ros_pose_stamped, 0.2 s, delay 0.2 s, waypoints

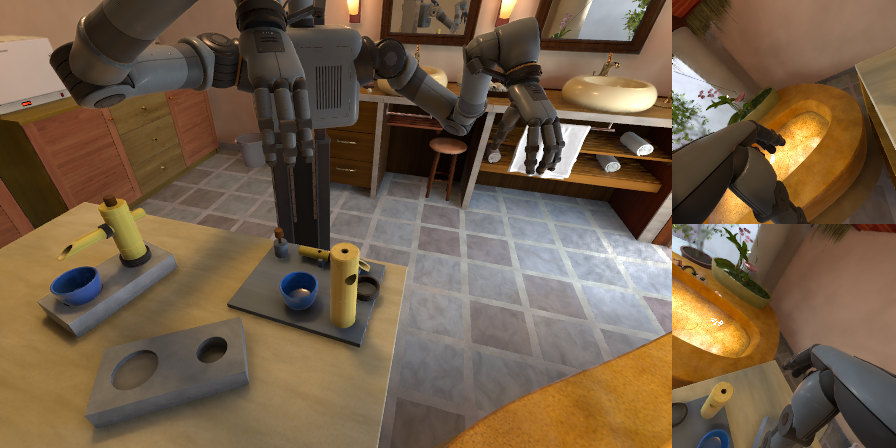R 549 -122 387, 0 0 -100, 100 0 0, 96, tips 17 -13 122, 29 106 124, 6 107 125, -18 107 121. L 499 344 288, 0 0 -100, -100 0 0, 96, tips 17 13 122, 29 -106 123, 6 -107 125, -18 -107 121. Base. Camera 991 -185 553, -78 23 -58, 28 96 1
right_pose: {position: {x: 0.5486, y: -0.1221, z: 0.3874}, orientation: {x: -0.707, y: -0.707, z: 0.001, w: 0.000}}
right_gripper: {position: 0.0960}
right_thumb: {thumb_x: 0.0168, thumb_y: -0.0127, thumb_z: 0.1219}
right_index: {index_x: 0.0291, index_y: 0.1059, index_z: 0.1235}
right_middle: {middle_x: 0.0056, middle_y: 0.1070, middle_z: 0.1246}
right_ring: {ring_x: -0.0180, ring_y: 0.1068, ring_z: 0.1211}
left_pose: {position: {x: 0.4993, y: 0.3442, z: 0.2877}, orientation: {x: 0.707, y: -0.707, z: 0.000, w: 0.001}}
left_gripper: {position: 0.0960}
left_thumb: {thumb_x: 0.0168, thumb_y: 0.0126, thumb_z: 0.1220}
left_index: {index_x: 0.0291, index_y: -0.1060, index_z: 0.1235}
left_middle: {middle_x: 0.0056, middle_y: -0.1069, middle_z: 0.1246}
left_ring: {ring_x: -0.0180, ring_y: -0.1070, ring_z: 0.1210}
base: {forward: 0.0000, left: 0.0000, turn_left: 0.000}

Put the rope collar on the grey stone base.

right_pose: {position: {x: 0.5482, y: -0.1236, z: 0.3880}, orientation: {x: -0.707, y: -0.707, z: 0.000, w: 0.000}}
left_pose: {position: {x: 0.5000, y: 0.3429, z: 0.2878}, orientation: {x: 0.707, y: -0.707, z: 0.000, w: 0.001}}
base: {forward: -0.0084, left: -0.0007, turn_left: 0.177}
